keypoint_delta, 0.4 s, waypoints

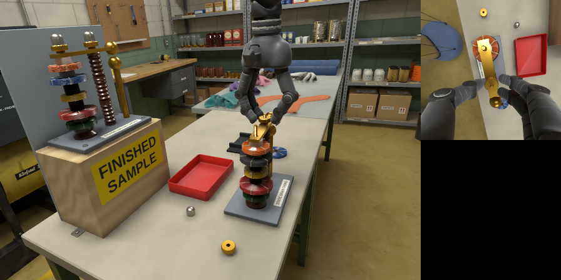R 116 206 585, 0 100 1, -76 0 65, 29, tips 0 -27 176, 15 25 178, -15 25 178. Base. Camera 1306, -3 41 91, 100 8 0

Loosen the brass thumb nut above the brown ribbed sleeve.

R501499499493500507506501494t500502500i500492500m500496500 B500500500
